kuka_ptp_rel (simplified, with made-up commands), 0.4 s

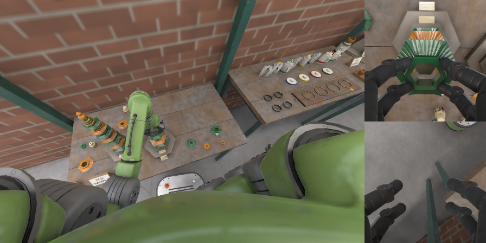R joints 74 -43 84 73 119 150 -10, 167 -503 193, 0 0 -100, 58 81 0, 57, tips 18 -37 146, 18 36 147, -18 36 146, -18 -36 147. L joints -17 -42 89 68 64 -152 0, 398 100 216, 1 -1 -100, -16 99 -1, 34, tips 19 25 146, 18 -25 146, -18 -24 146, -18 25 145. Torso joints 697. Base. Camera 96 -10 827, 48 -7 -87, -15 -99 0

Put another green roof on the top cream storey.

R: GRIP(57.4)
L: PTP_REL {A1 -0.05, A2 1.72, A3 -4.54, A4 1.22, A5 -2.82, A6 3.00, A7 -2.29}
L: GRIP(19.6)
